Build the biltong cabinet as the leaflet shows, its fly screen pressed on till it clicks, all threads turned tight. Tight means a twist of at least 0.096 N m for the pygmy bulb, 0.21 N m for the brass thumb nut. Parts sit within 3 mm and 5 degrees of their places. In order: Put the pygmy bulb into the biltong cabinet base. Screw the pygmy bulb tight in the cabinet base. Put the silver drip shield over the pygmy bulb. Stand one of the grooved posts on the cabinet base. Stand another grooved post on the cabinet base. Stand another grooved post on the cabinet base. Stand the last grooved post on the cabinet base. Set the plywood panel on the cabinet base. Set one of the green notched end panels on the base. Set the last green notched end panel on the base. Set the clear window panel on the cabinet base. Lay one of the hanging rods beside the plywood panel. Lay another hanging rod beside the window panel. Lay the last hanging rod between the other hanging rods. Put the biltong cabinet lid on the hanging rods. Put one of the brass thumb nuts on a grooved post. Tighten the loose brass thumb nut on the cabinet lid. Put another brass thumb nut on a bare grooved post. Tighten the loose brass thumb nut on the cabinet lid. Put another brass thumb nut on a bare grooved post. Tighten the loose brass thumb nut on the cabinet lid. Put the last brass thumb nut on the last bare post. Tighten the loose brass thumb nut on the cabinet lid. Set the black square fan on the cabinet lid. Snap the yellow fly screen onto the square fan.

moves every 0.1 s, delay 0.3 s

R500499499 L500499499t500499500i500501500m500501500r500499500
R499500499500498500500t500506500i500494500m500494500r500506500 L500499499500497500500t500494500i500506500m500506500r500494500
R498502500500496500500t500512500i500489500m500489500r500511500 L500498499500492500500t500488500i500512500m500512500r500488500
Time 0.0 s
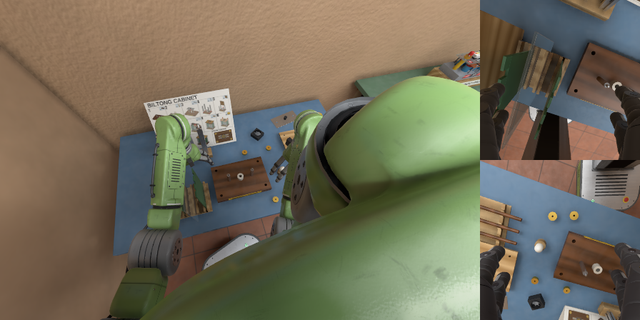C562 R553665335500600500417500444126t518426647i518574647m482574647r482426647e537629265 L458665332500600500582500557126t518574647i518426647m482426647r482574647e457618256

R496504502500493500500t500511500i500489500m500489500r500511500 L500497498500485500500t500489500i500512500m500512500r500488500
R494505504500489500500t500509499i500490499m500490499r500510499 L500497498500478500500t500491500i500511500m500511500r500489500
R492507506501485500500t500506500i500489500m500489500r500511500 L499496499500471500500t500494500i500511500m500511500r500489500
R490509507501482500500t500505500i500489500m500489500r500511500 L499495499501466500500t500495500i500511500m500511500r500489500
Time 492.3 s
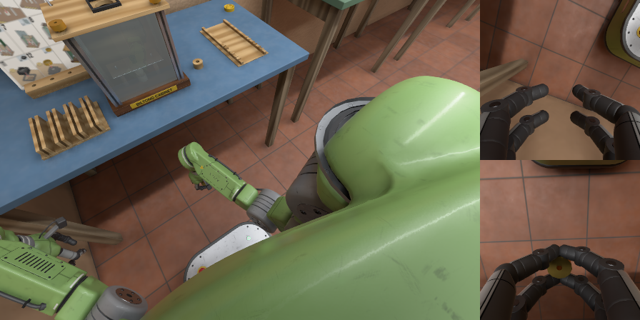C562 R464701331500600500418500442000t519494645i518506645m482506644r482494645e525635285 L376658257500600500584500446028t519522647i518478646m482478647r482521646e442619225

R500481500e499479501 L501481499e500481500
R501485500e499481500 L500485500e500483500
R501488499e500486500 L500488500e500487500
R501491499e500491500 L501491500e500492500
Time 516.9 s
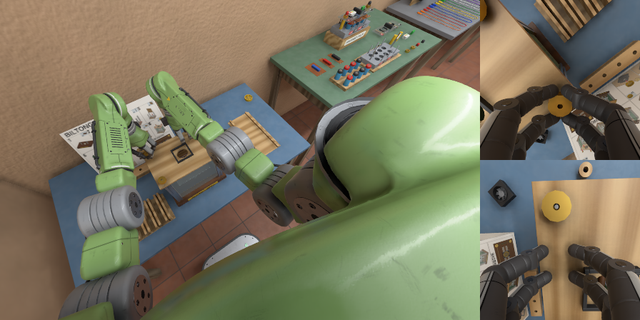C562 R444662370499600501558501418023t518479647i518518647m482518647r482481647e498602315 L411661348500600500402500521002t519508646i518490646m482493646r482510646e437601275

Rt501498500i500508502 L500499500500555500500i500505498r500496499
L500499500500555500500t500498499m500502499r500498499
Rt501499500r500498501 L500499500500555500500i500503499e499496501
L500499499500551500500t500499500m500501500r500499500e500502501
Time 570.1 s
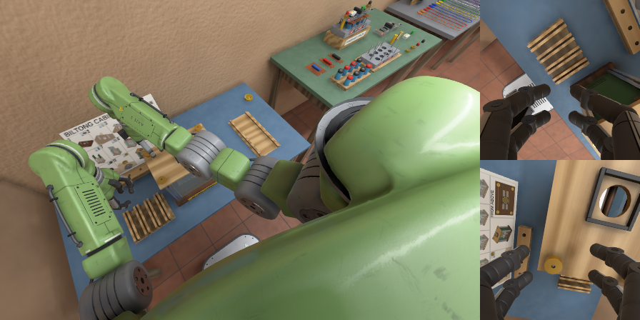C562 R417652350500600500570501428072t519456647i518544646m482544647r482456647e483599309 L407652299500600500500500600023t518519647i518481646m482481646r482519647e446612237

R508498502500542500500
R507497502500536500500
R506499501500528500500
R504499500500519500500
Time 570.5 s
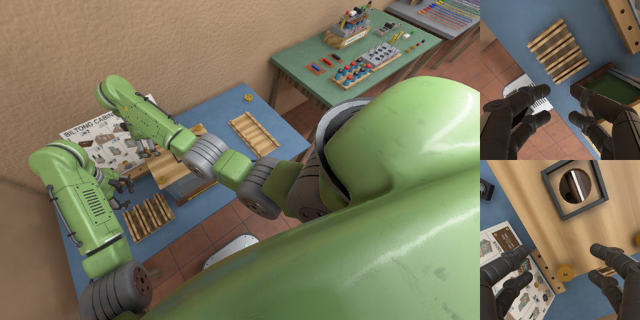C562 R421652351500600500512500401072t519456647i518544646m482544647r482456647e485603309 L407652299500600500500500600023t518519647i518481646m482481646r482519647e446611237

R503499500500512500500
hold
hold
R501499499500500500500
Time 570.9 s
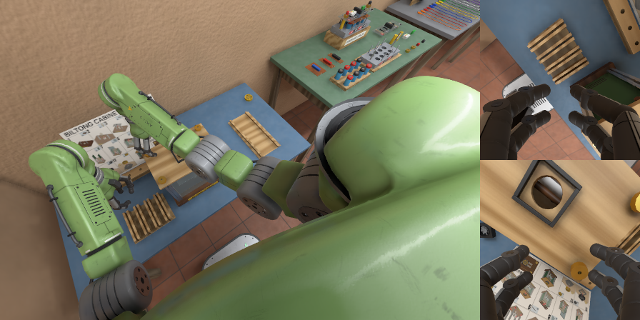C562 R422651352500600500469500405072t519456647i518544646m482544647r482456647e486605310 L407652299500600500500500600023t518519647i518481646m482481646r482519647e446611236

hold
hold
B505499500
B512497500
B521494500
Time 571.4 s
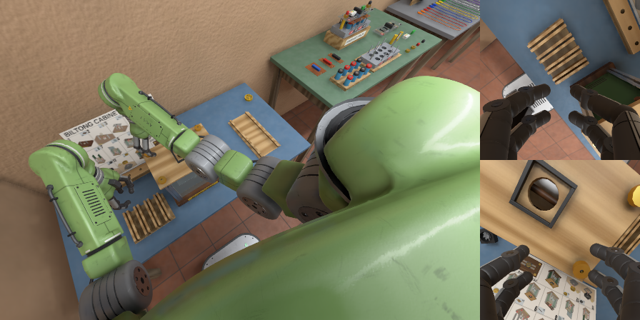C562 R423651352500600500464500407072t519456647i518544646m482544647r482456647e486605310 L407652299500600500500500600023t518519647i518481646m482481646r482519647e446611237

B529492500
B537490500
B543488500
B547487500
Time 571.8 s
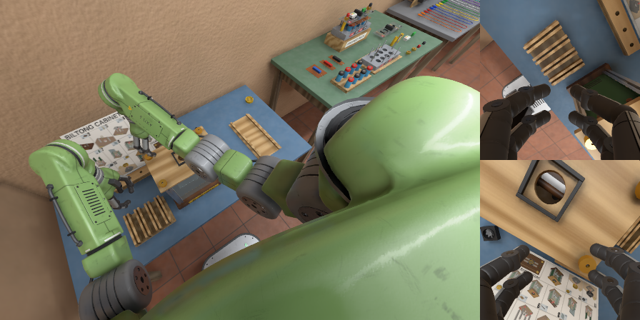C561 R422651354500600501465501406072t519456647i518544646m482544647r482456647e485605311 L406652301500600500500500600023t518519647i518481646m482481646r482519647e446612238

B550486500
B552486500
B552486500
B550487500
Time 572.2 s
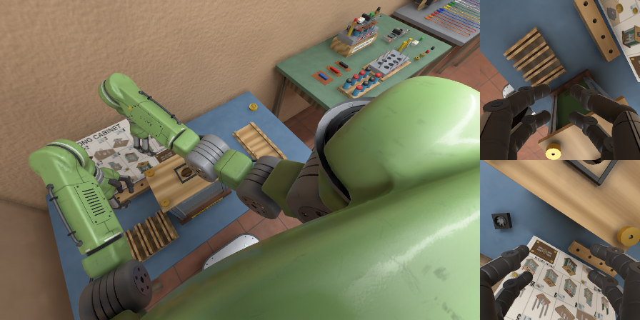C562 R422651353500600500465500406072t519456647i518544646m482544647r482456647e486605307 L407652300500600500500500600023t518519647i518481646m482481646r482519647e447612234

B547487500
B542488500
B536490500
B529492500
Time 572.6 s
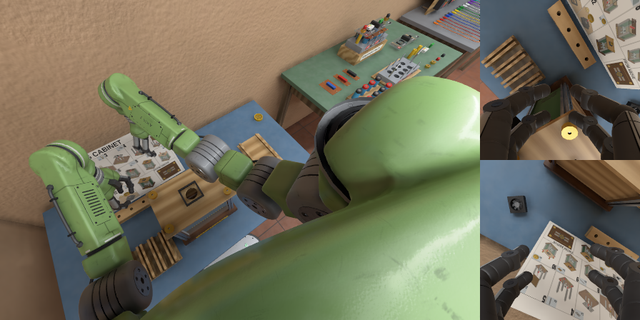C562 R423651352500600500465500406072t519456647i518544646m482544647r482456647e487605307 L407652299500600500500500600023t518519647i518481646m482481646r482519647e447611234

B521494500
B513497500
hold
hold
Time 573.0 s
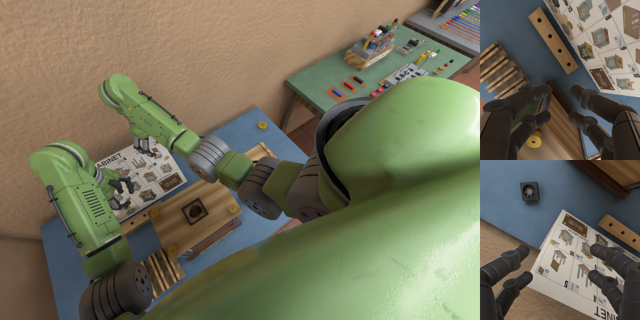C562 R423652351500600500465500406072t519456647i518544646m482544647r482456647e487605307 L407652298500600500500500600023t518519647i518481646m482481646r482519647e447611233

hold
hold
hold
hold
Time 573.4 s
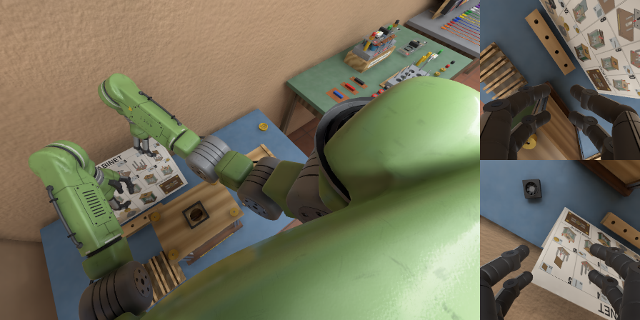C562 R423651352500600500465500406072t519456647i518544646m482544647r482456647e486605309 L407652299500600500500500600023t518519647i518481646m482481646r482519647e447611236

hold
hold
hold
R506505499
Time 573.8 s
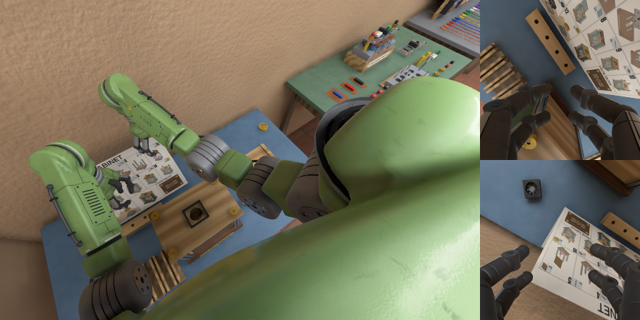C562 R423651353500600500465500406072t519456647i518544646m482544647r482456647e485605310 L407652300500600500500500600023t518519647i518481646m482481646r482519647e446611237

R511513502
R518525505
R523534507
R529543508
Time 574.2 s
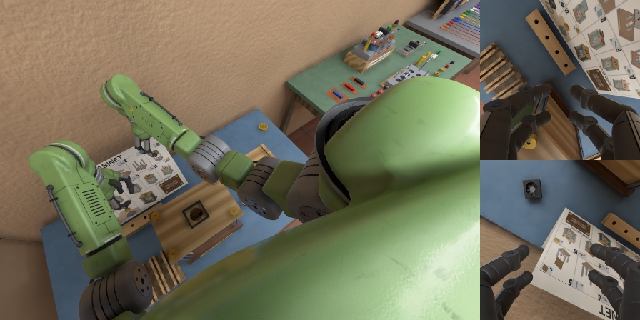C562 R424653353500600500465500406072t519456647i518544646m482544647r482456647e486606310 L407652299500600500500500600023t518519647i518481646m482481646r482519647e446612237

R533547509
R534549509500499500500
R534550508
R533550508
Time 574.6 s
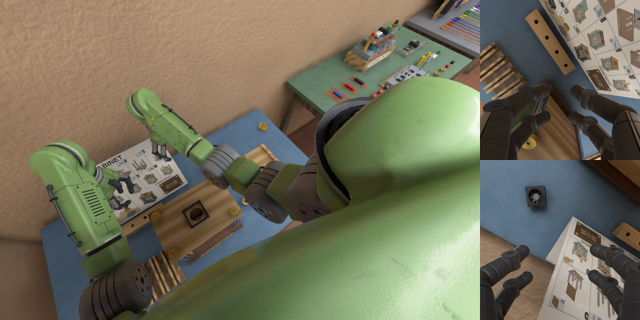C562 R434669356500600500465500406072t519456647i518544646m482544647r482456647e493614309 L407652299500600500500500600023t518519647i518481646m482481646r482519647e446611236

R533549508
R531545509
R528541507
R523533505
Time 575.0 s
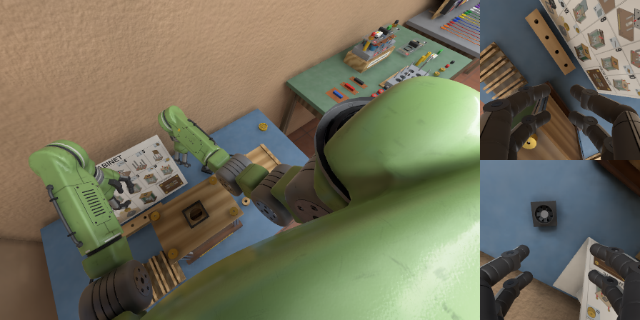C562 R447690360500600499466500406072t519456647i518544646m482544647r482456647e503624307 L407652299500600500500500600023t518519647i518481646m482481646r482519647e446611237

R518526504
R512517503
R507510501
R504504500
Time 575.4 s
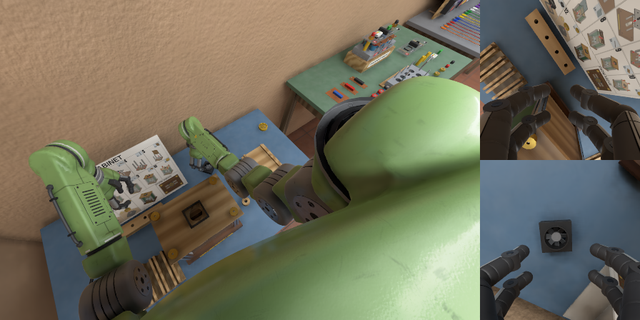C562 R458707363500600499466500406072t519456647i518544646m482544647r482456647e509629307 L407652299500600500500500600023t518519647i518481646m482481646r482519647e446612236

hold
hold
hold
hold
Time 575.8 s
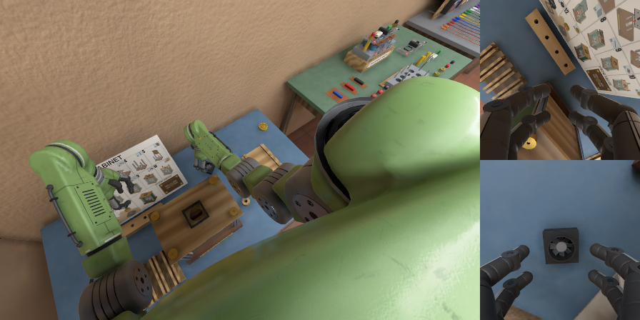C562 R461711364500600500466500406072t519456647i518544646m482544647r482456647e510629307 L407652299500600500500500600023t518519647i518481646m482481646r482519647e446611237

R500499499
R499499499
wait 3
R502505498500498500500
R503512497
R503517497500498500500
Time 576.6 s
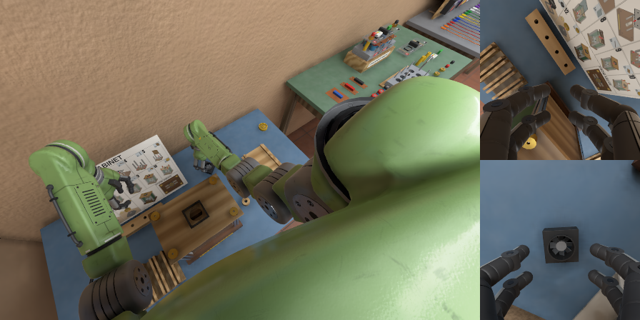C562 R460711364500600500466500406072t519456647i518544646m482544647r482456647e510629307 L407652299500600500500500600023t518519647i518481646m482481646r482519647e446611237

R502518498
R501518498
R500516499t500503500i500497500m500497500r500503500
R500513499t500508500i500491500m500492500r500508500
